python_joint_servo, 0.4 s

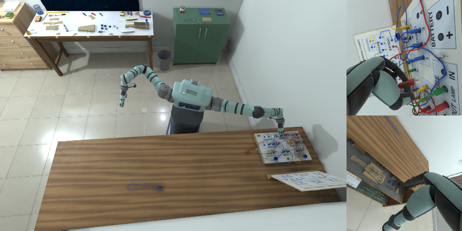R joints -62 56 99 122 132 -89 15, 244 -550 192, -1 -15 -99, 100 -1 -1, 81, tips 13 -10 103, 18 89 104, 3 90 105. L joints 142 89 103 75 86 87 -19, 193 835 113, 10 73 -68, -99 14 0, 2, tips 14 -27 90, 16 -45 92, 5 -38 52. Torso joints 118. Base. Camera 984 -34 1389, -50 -6 -86, -20 98 5
right.servo_j([-1.076, 0.981, 1.723, 2.126, 2.302, -1.548, 0.259])
right.gripper.move(0.081)
right.move_thumb(0.013, -0.010, 0.103)
right.move_index(0.018, 0.089, 0.104)
right.move_middle(0.003, 0.090, 0.105)
left.servo_j([2.486, 1.554, 1.793, 1.313, 1.501, 1.523, -0.325])
left.gripper.move(0.002)
left.move_thumb(0.014, -0.027, 0.090)
left.move_index(0.016, -0.045, 0.092)
left.move_middle(0.005, -0.038, 0.052)
torso.move(0.118)
base.move(0.000, 0.000, 0.000)

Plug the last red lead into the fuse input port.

left.servo_j([2.485, 1.555, 1.792, 1.310, 1.499, 1.524, -0.322])
left.gripper.move(0.000)
left.move_thumb(0.016, -0.036, 0.085)
left.move_index(0.018, -0.034, 0.085)
base.move(0.000, 0.000, 0.001)
